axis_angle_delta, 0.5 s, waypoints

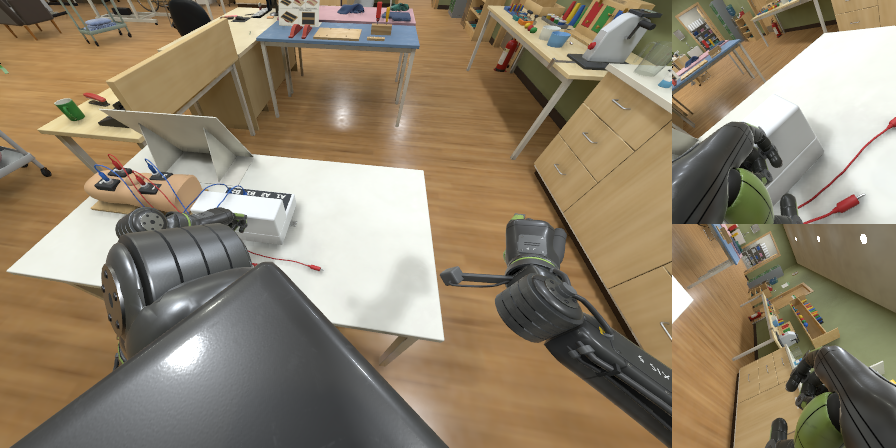R 508 -24 251, 61 -17 -78, 75 46 48, 18, tips 17 24 107, 17 70 107, 6 44 74, -10 41 65, -21 39 60. L 139 504 116, 17 -11 -98, -95 -28 -13, 18, tips 17 -24 106, 17 -70 108, 7 -44 74, -10 -40 66, -21 -39 60. Base. Head 45 52. Camera 73 54 651, 44 44 -79, 71 -71 0

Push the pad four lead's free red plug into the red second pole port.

right position: 0.1 0.1 -0.1; rotation: -0.92 0.03 0.40 0.5; gripper: 1.9; thumb: 0.0 0.0 0.0; index: 0.0 0.0 0.0; middle: 0.0 0.0 -0.1; ring: 0.0 0.0 -0.1; little: -0.1 0.0 0.0
left position: -2.3 -1.3 -7.6; rotation: -1.00 0.04 -0.08 24.3; gripper: 1.9; thumb: 0.0 0.0 0.0; index: 0.0 0.0 0.0; middle: 0.0 0.0 0.0; little: 0.0 -0.1 -0.1
base: 0.0 0.0 0.0
head: -0.1 0.0
